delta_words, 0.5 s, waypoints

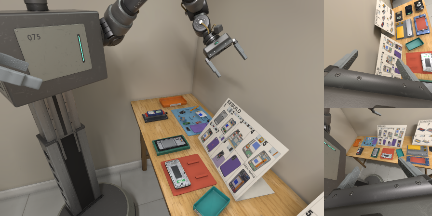R -274 129 353, 60 57 56, 67 3 -74, 110. L 285 219 721, 55 64 -53, -81 57 -14, 110. Base. Camera 719, 1 51 86, 100 -2 0

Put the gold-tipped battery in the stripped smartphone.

R right 0 L right 38 down 84 away 115 tipaway 43 cw 17 tipright 25 B500500500
